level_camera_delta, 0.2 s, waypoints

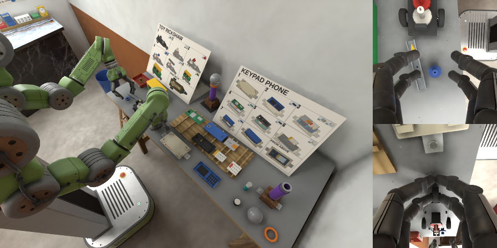R -159 695 508, -19 95 24, -78 1 -63, 0, tips 18 -6 146, 18 7 146, -18 12 146, -18 -11 147. L -340 661 693, 26 90 -34, -79 0 -61, 47, tips 18 32 146, 18 -31 146, -18 -32 147, -18 31 147. Base. Camera 721, -1 81 59, 100 1 0

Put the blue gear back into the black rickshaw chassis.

R500501500500500500500t500502499i500496498m500494498r500507498 L499501500500500500501t500501501i500500500m500500500r500501500 B500500500
